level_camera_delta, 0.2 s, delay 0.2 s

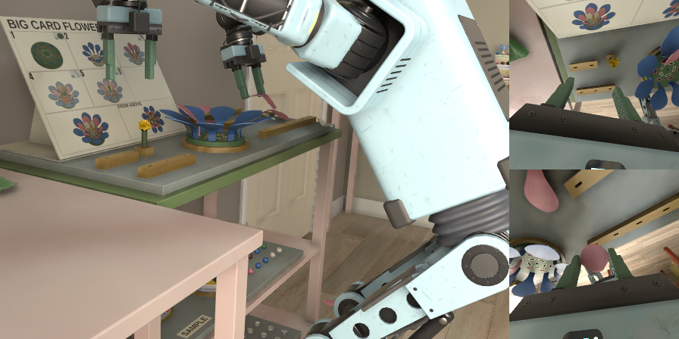R 4 159 1420, 29 94 -20, 69 -6 72, 50. L -232 94 1063, 1 100 0, 76 0 65, 71. Base. Camera 1085, 1 25 97, 100 -5 0

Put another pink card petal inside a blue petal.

R457455455524508520497 L500500500 B500500500
